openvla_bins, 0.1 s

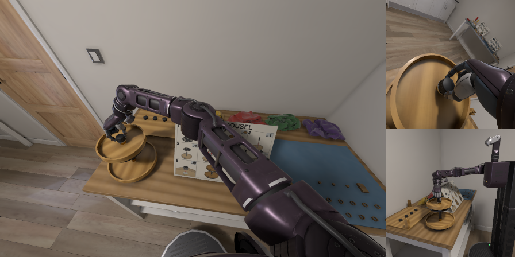R -306 34 539, 0 70 72, -96 20 -19, 14, tips 5 21 105, 21 58 106, 5 37 59, -8 35 52, -18 34 47. Base. Head -16 46. Camera 630, 0 -70 -72

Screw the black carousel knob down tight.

128 128 128 128 128 128 3 129 129 128 127 128 128 128 128 128 128 128 128 128 128 128 128 128 128 128 128
